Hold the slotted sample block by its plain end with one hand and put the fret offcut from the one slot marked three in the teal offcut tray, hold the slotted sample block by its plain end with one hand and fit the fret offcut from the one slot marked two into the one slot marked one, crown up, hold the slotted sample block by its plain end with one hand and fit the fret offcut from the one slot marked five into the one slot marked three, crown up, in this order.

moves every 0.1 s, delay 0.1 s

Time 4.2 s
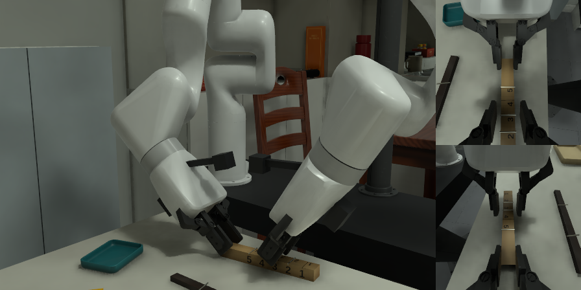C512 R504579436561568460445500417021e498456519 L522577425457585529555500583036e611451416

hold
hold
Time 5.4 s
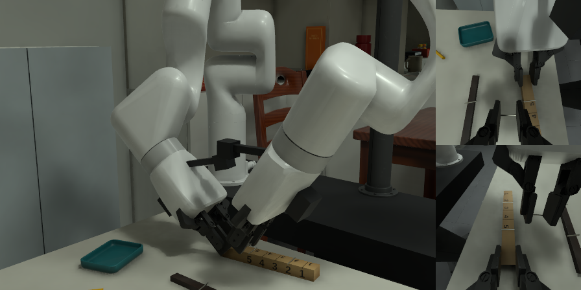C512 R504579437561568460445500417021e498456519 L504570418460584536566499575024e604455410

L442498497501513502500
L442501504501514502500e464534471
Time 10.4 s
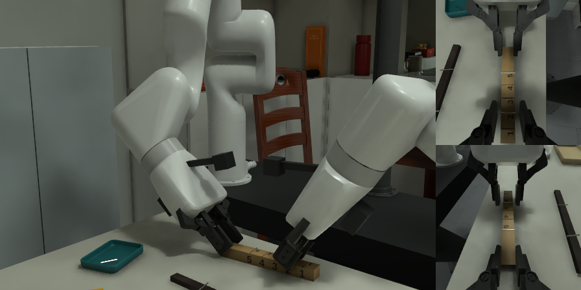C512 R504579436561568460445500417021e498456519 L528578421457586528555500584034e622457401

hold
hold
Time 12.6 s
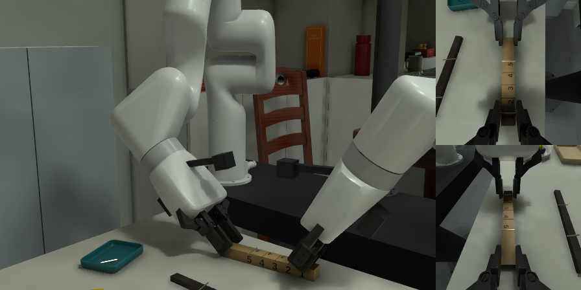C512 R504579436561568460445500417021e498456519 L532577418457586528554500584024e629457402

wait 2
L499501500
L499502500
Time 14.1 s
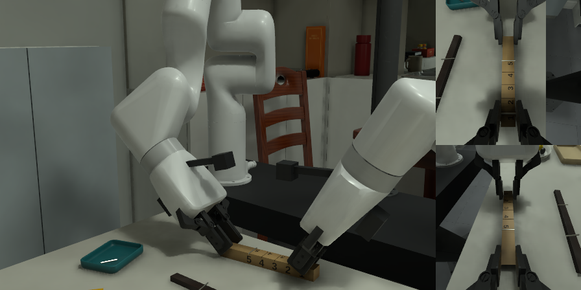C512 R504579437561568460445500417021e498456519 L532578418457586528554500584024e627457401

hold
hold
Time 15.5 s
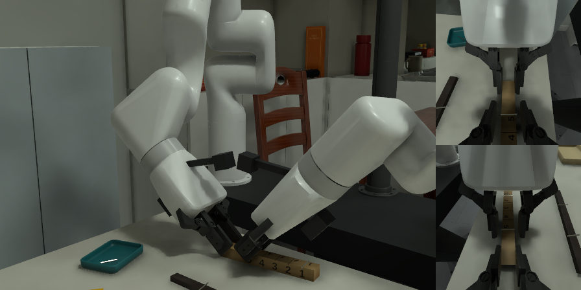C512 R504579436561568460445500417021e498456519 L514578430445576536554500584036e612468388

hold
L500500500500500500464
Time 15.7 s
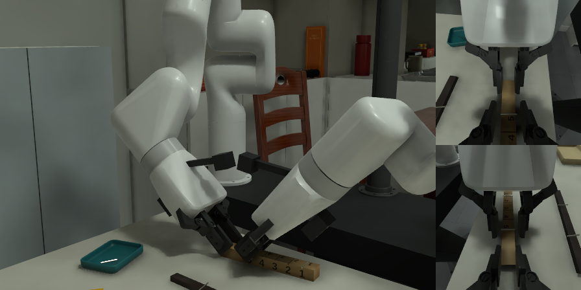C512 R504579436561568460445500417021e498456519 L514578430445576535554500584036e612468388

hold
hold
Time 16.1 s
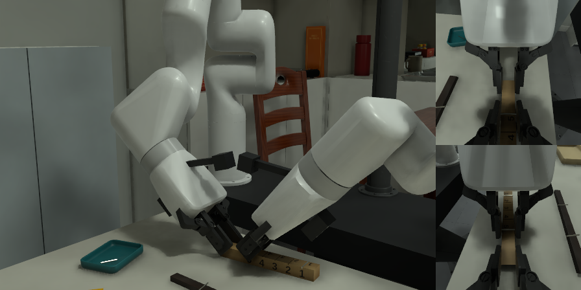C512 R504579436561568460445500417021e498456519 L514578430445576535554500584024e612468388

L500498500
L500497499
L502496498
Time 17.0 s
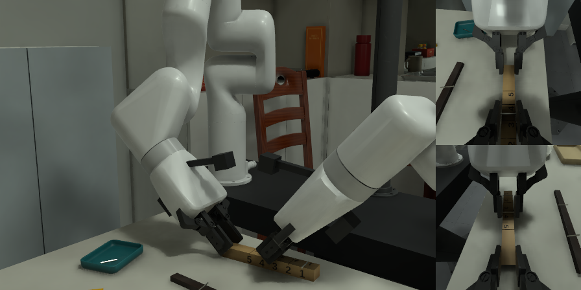C512 R504579436561568460445500417021e498456519 L522577425445576535554500584024e624467388

hold
hold
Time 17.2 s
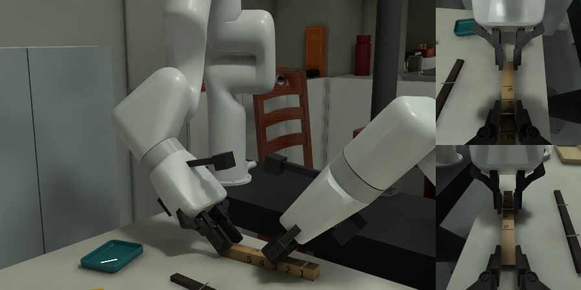C512 R504579436561568460445500417021e498456519 L523578424445576536554500584024e625467388

hold
L500501499
L500502499
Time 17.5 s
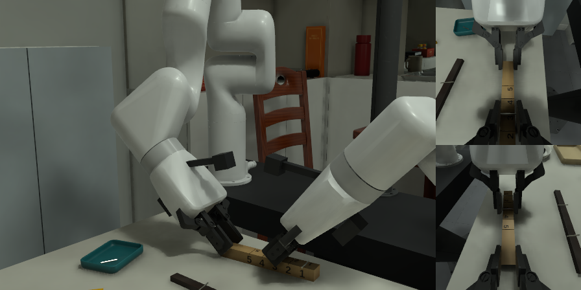C512 R504579436561568460445500417021e498456519 L523578424445576536554500584024e625467388

L499502500
hold
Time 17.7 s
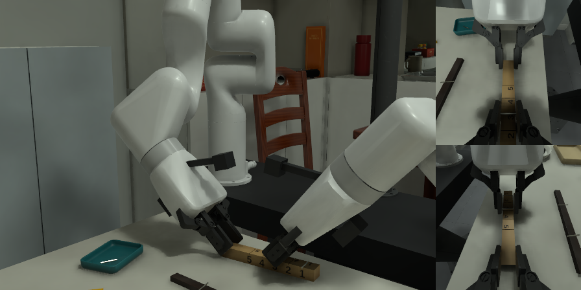C512 R504579436561568460445500417021e498456519 L523578424445576536554500584024e625468387

L498501501
hold
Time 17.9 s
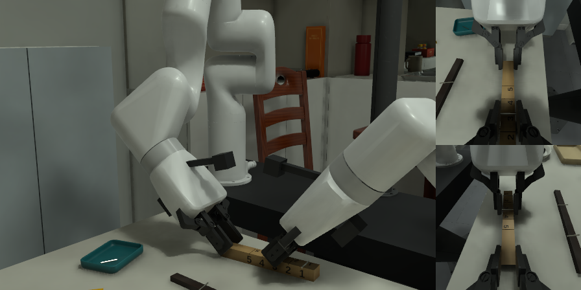C512 R504579436561568460445500417021e498456519 L523578424445576536554500584024e624468387

hold
L500501500
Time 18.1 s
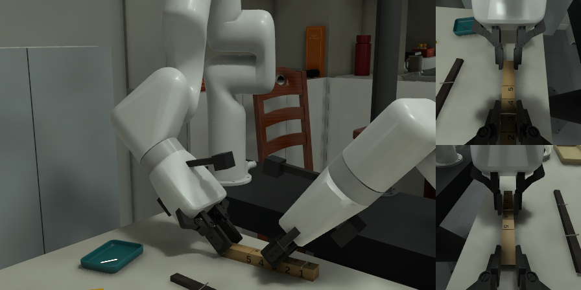C512 R504579437561568460445500417021e498456519 L523578424445576535554500584024e624468387

hold
hold
hold
L500500500
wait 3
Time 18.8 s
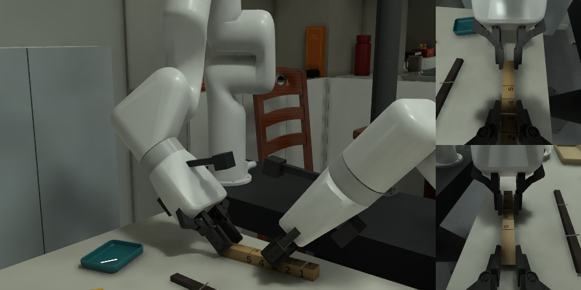C512 R504579436561568460445500417021e498456519 L523578424445576535554500584024e624468387

L500500500500500500512
hold
hold
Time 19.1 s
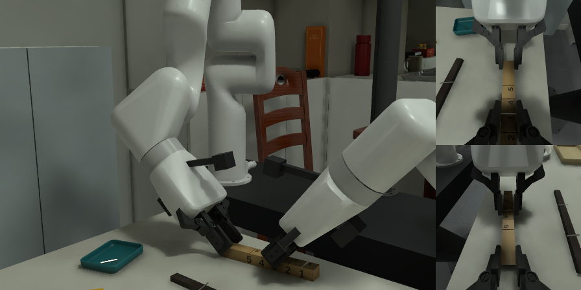C512 R504579436561568460445500417021e498456519 L523578424445576536554500584027e624468387

hold
R500501500500500500521
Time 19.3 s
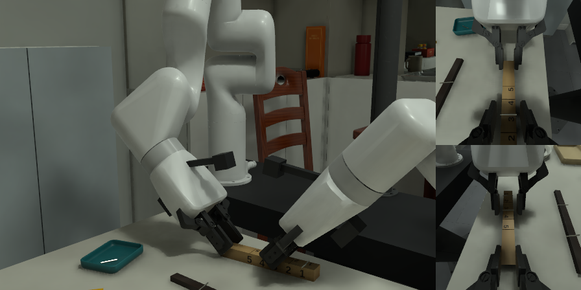C512 R504579436561568460445500417021e498456519 L523578424445576535554500584036e624468387

L500496500
L500491500
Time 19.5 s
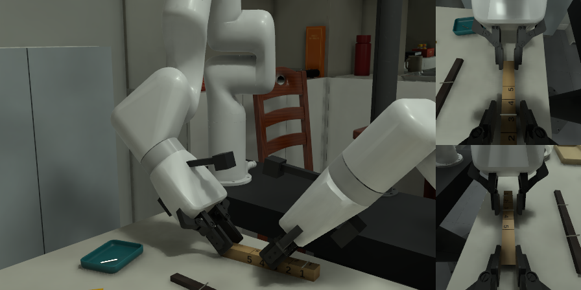C512 R504579437561569460445500417031e498456519 L523578424445576536554500584036e624468387

R500499500 L502481499
L505473497
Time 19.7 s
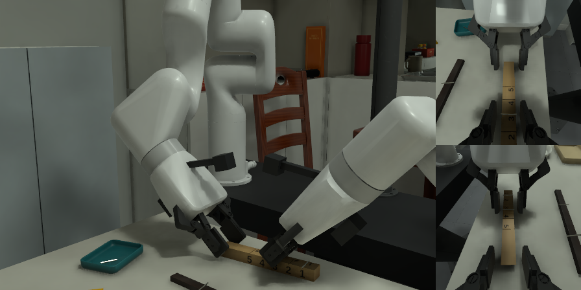C512 R504579437561568460445500417042e498456519 L523576424445576535554500584036e627466389

R500496500 L512462492
R500491500 L519456488
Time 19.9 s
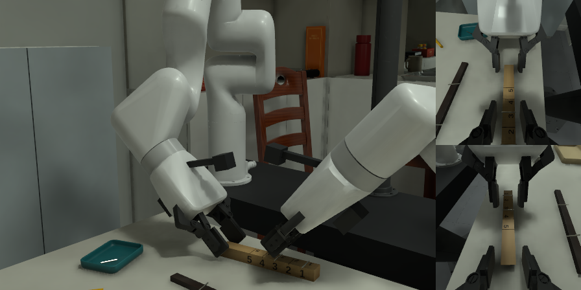C512 R504579437561568460445500417042e498456519 L524570423445576535554500584036e635463394

R497481502 L521456485
R494473504 L519462488
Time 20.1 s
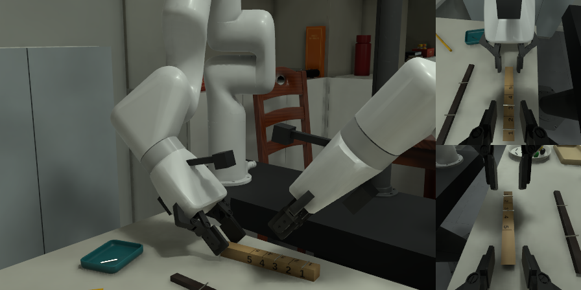C512 R504577436561568460445500417042e498455522 L528562421445576535554500584036e648463401

R485464509 L512474491
R479458514 L507487496
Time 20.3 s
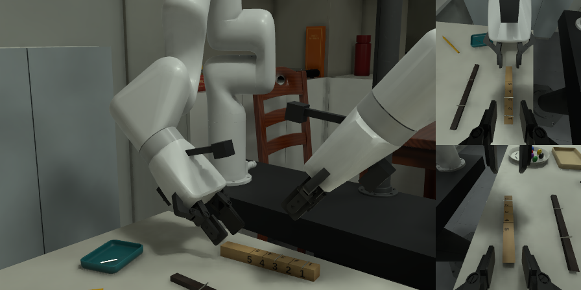C512 R503571437561568459445500417042e498452528 L531555418445576535554500584036e657464405

R475459515
R479464514500500499500
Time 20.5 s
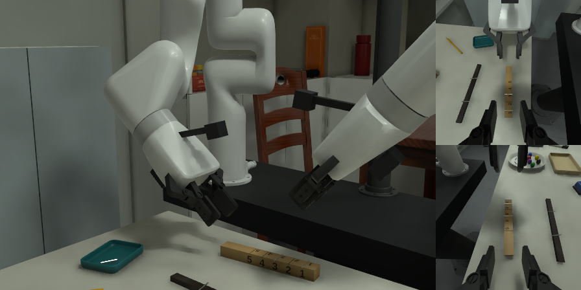C512 R499565440560569459444500417042e498451532 L532553418445576535554500584036e658465406

R487477509
R492488505
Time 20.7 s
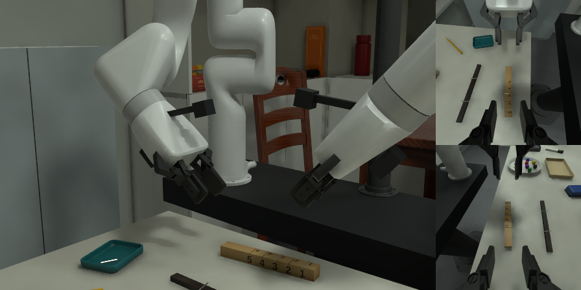C512 R495558442560568459444500417042e499449538 L533553418445576535554500584036e658465406

hold
hold
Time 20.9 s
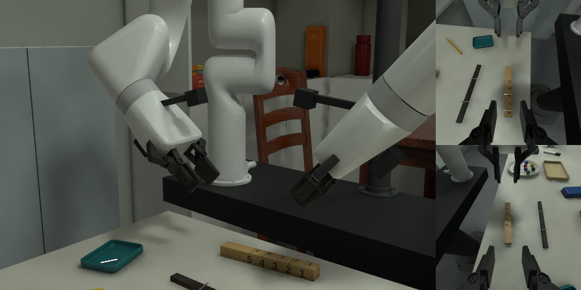C512 R494555444561568459444500417042e499448540 L532553418445576536554500584036e658465405

hold
hold
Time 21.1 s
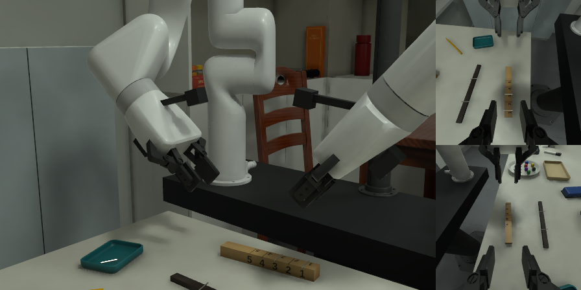C512 R493555444561568459444500417042e499448541 L532553418445576536554500584036e658465405

hold
hold
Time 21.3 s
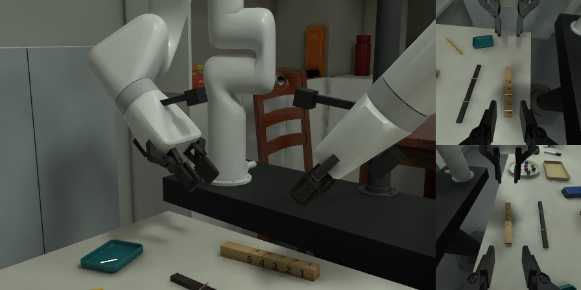C512 R493555444561568459444500417042e499448540 L532553418445576536554500584036e658465405

hold
hold
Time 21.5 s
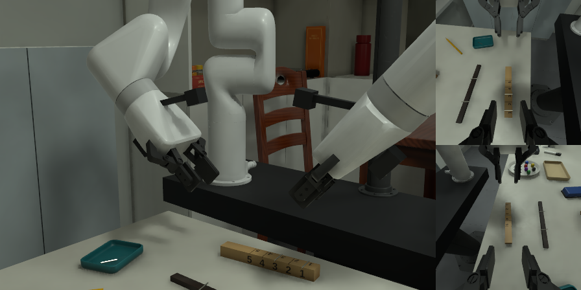C512 R493555444561568459444500417042e499448540 L532553418445576536554500584036e658465405

hold
hold
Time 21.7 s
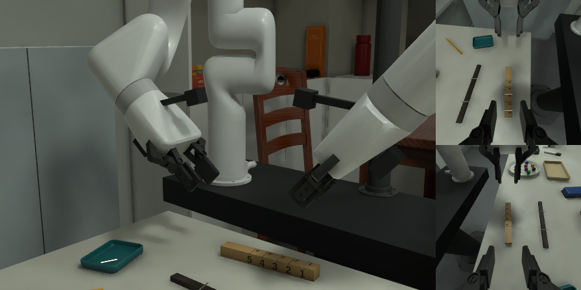C512 R493555444561568459444500417042e499448540 L532553418445576536554500584036e658465405

done
